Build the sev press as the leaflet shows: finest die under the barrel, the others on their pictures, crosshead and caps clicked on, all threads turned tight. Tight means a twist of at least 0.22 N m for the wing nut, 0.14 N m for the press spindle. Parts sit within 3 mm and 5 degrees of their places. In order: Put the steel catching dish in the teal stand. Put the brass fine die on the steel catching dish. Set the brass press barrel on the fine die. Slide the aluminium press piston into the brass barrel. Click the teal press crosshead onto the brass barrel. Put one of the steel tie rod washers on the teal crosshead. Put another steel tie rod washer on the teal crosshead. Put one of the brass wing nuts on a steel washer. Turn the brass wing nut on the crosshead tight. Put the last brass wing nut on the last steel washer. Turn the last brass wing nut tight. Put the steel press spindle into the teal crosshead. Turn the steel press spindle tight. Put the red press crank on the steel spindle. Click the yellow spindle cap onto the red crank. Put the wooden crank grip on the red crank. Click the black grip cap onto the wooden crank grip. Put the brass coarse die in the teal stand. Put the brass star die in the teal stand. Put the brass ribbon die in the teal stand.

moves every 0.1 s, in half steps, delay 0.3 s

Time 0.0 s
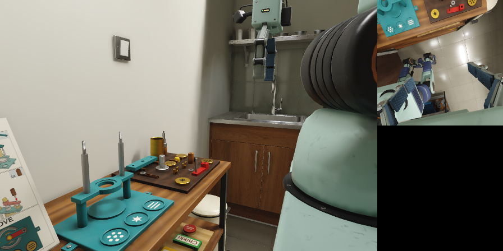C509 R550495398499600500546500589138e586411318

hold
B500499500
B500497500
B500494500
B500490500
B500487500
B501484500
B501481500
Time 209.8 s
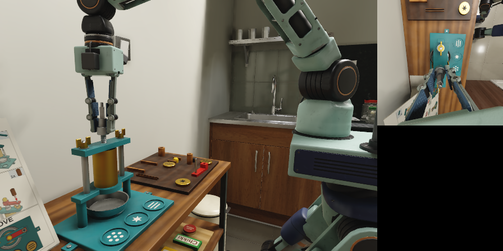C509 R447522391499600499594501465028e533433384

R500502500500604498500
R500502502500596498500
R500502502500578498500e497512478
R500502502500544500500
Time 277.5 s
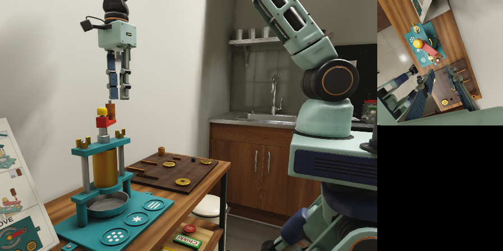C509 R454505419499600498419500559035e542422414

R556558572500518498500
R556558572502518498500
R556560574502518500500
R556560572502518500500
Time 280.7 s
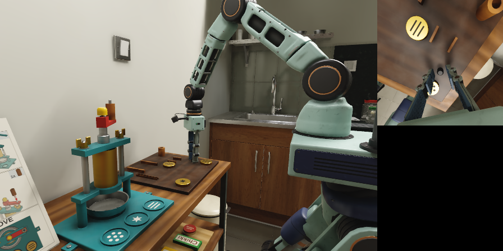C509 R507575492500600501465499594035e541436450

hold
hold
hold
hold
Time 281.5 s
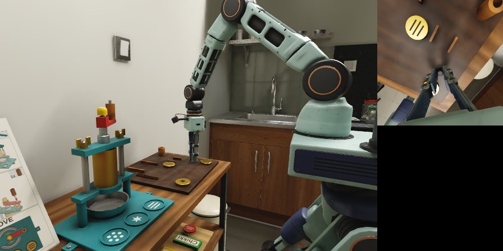C509 R507575492499600501465499594017e541436450

R483442475
R467432458
R456428444
R450430437
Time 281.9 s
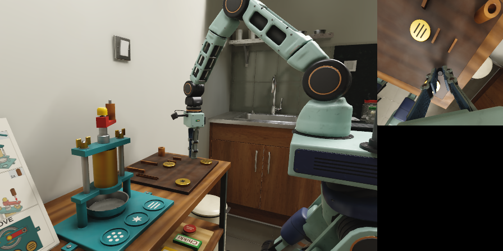C509 R505568490499600501465499594017e543431446

R449436433
R449438431
R447436429498500500500
R447436431
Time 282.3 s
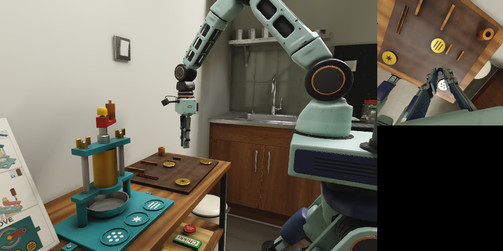C509 R495552476499600501465498594017e546424433

R447436431
R447438431498500500500
R445436430
R447438431498500498500
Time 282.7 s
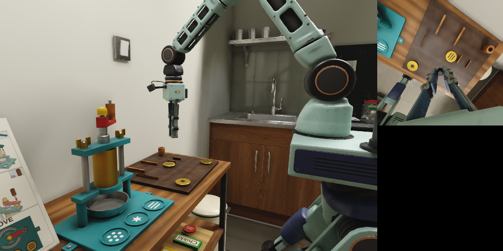C509 R484538461499600501465499594017e548420424

R447438433
R447436431
R447436431498500500500
R447438431
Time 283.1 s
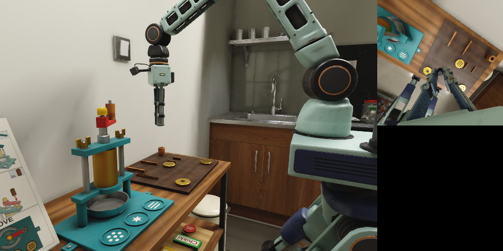C509 R473524445500600500465500594017e548418418

R445438432e480512473
R445438432e476514472
R447440431498500500500e471518477
R447442431
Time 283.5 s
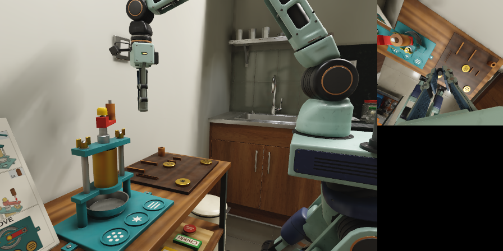C509 R461510430499600499465501594017e545420412

R453456438
R458472447
R470496465
R484516481
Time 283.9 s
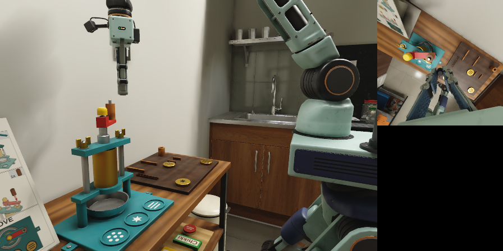C509 R451498415500600498465501594017e538425407

R492522491
R498518498
R500510500
hold
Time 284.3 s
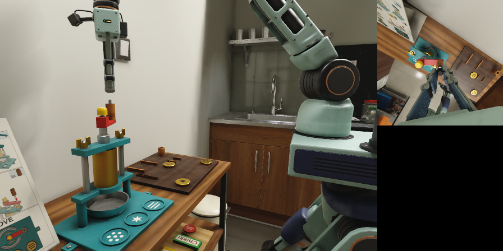C509 R446499409500600498465501594017e534428406

hold
hold
hold
R500504502
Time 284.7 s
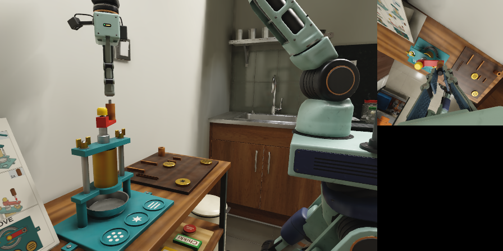C509 R446500409499600498465501594017e534428406

R498510502
R498512500
R500510500
R500508500
R500508500
R500508500
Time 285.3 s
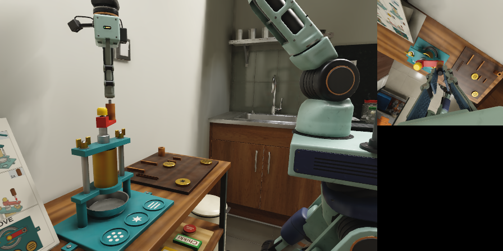C509 R446502410499600498465502594017e534428406

R500510500
hold
R500502500
hold
